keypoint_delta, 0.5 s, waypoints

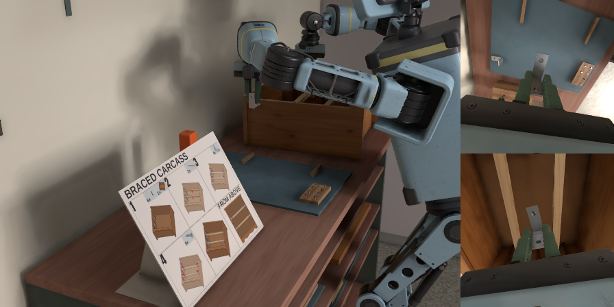R 297 501 2108, 0 100 -1, -97 0 25, 19. L 62 475 1693, 0 100 0, 90 0 -43, 19. Base. Camera 750, -1 36 93, 100 2 0

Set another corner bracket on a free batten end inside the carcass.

R502501504482500504519500495 L503499504482500508516500492 B501436445
